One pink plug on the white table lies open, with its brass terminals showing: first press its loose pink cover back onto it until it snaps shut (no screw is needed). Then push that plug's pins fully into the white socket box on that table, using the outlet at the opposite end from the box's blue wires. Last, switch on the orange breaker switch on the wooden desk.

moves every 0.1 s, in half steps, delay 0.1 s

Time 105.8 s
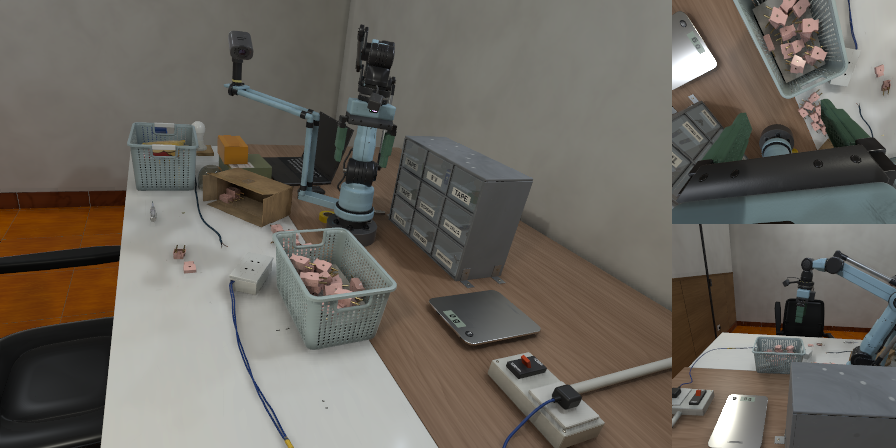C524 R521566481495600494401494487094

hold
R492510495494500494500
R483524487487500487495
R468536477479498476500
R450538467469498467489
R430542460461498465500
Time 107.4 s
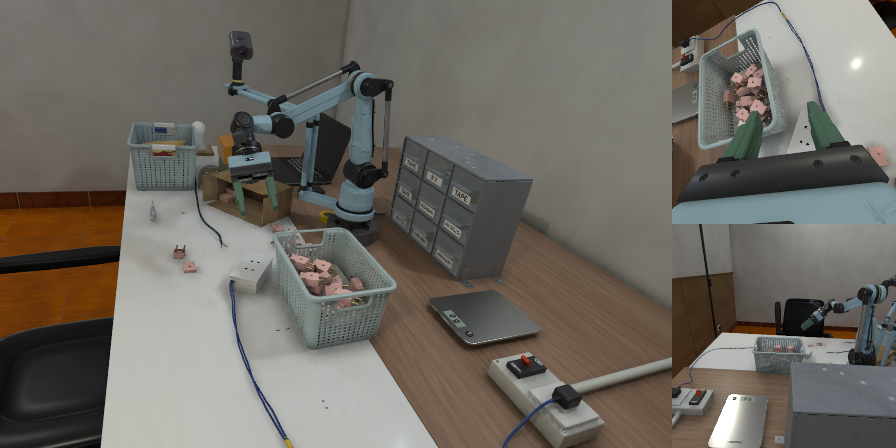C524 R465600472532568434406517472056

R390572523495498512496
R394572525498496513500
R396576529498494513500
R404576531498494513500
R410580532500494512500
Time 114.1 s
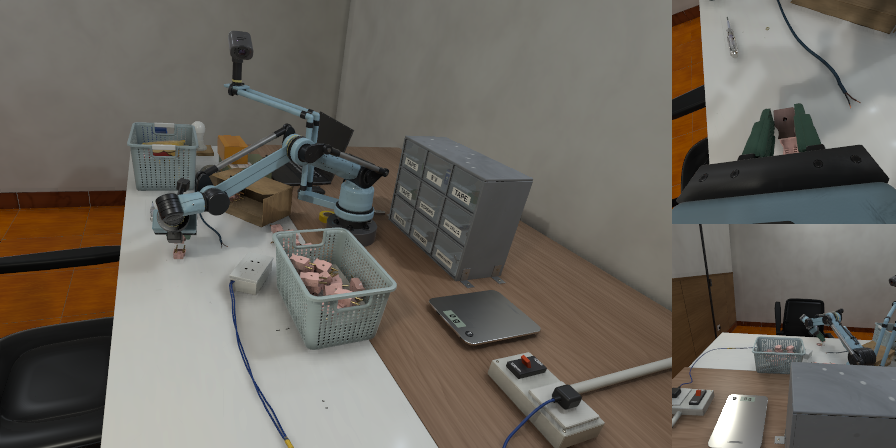C524 R413635502485567573598500520029

hold
R501504490
R503508482
R505516476
R504522479
R504524486
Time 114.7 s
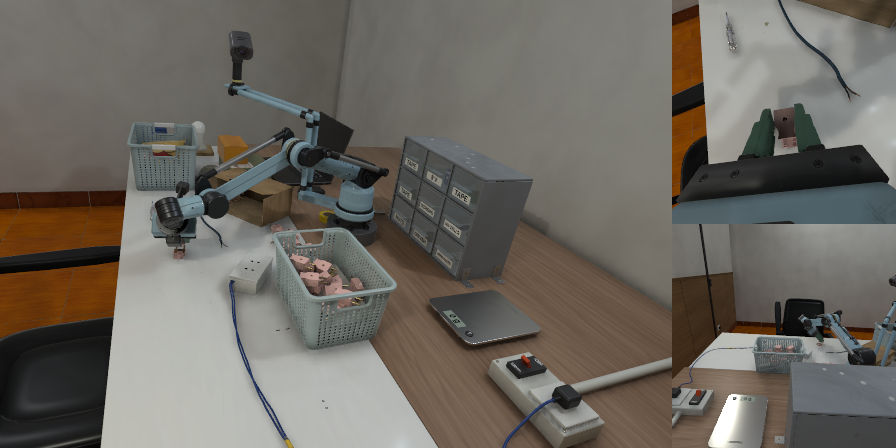C524 R414637499485567572598500520029

R501522495
R499518498
R500512500
R500508500
R500506500
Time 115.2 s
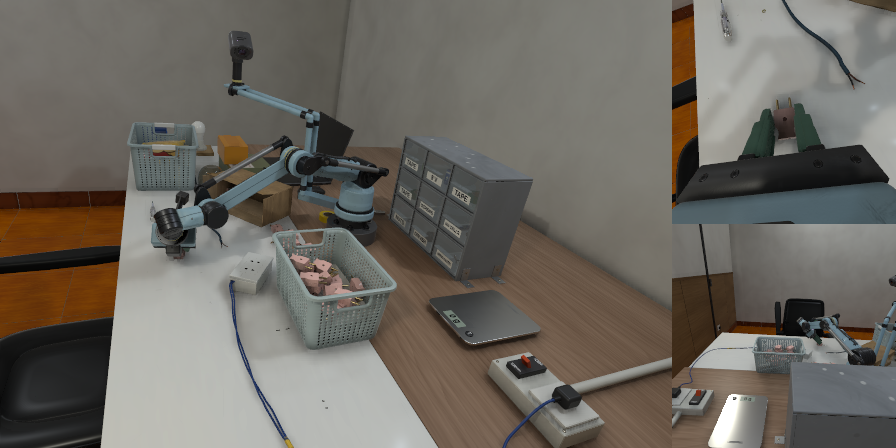C524 R414641497485567573598500520029

R500506500500500500500
hold
hold
R501484497497500502500
R501464495490498503500
R506458490481496507500
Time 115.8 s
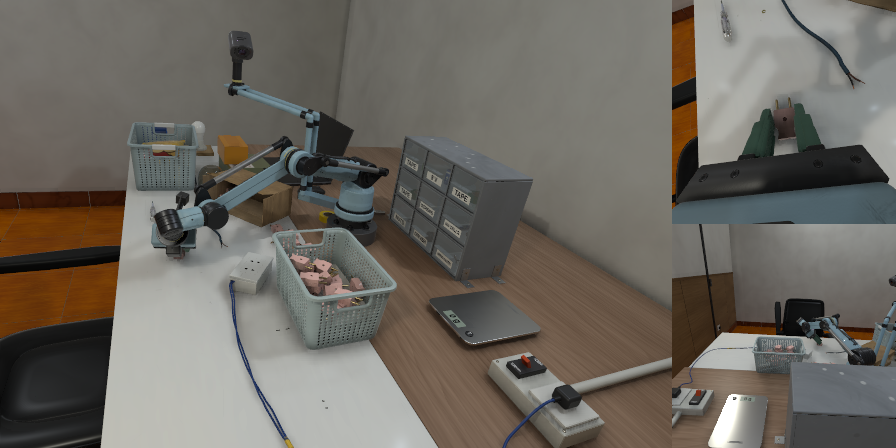C524 R414641497485567572598501520029

R513468483469496511500
R524480479460498514500
R535488477454498516500
R545490478450500513500
R554488477445500509500
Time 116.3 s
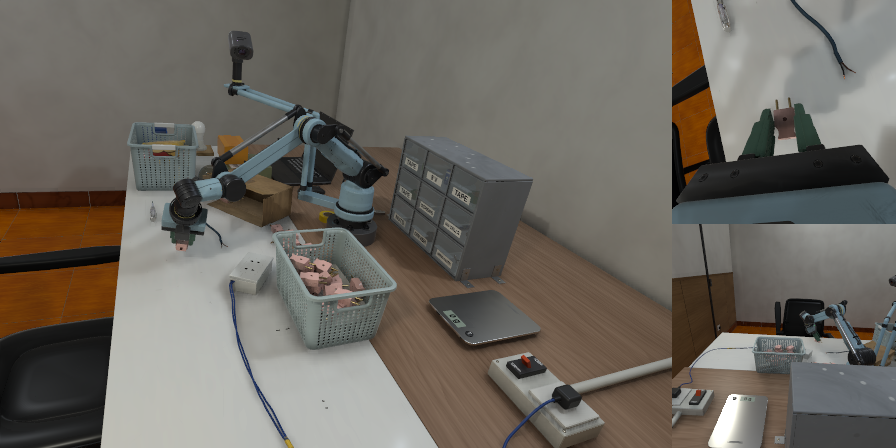C524 R419634493476582551597516520029

R558482477442502504500
R560478476438504502500
R562478475438504497500
R562480475440504493500
R563478477441504491500
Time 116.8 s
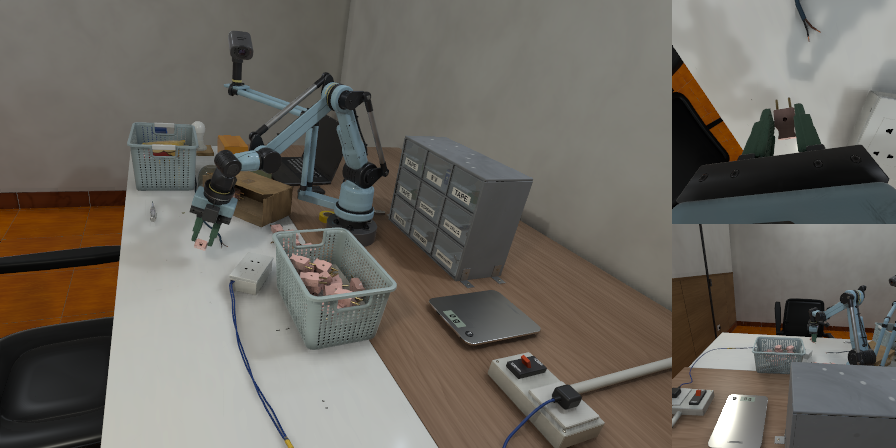C524 R433629487472596505596527506029

R563476477440506489500
R567476479440508489500
R575476481441510486500
R584480485443510482500
R586486489449510481500
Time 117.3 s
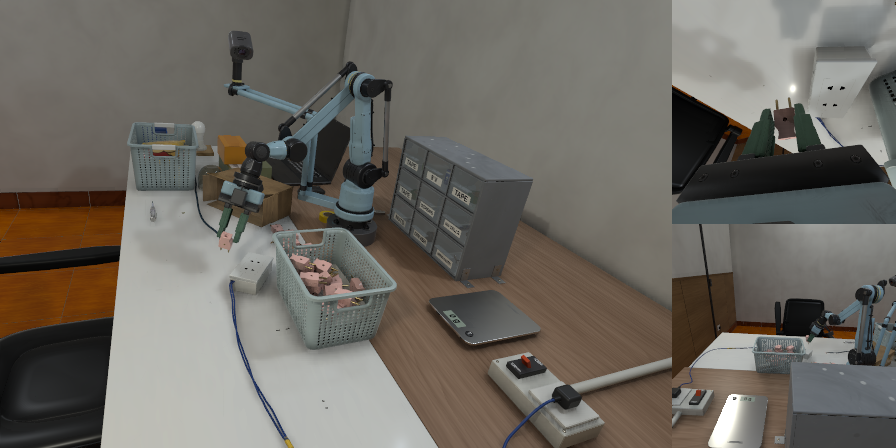C524 R450624482479588457598517488029

R572498492465508484500
R552506497477504488500
R525506499489500493500
R507504500
hold
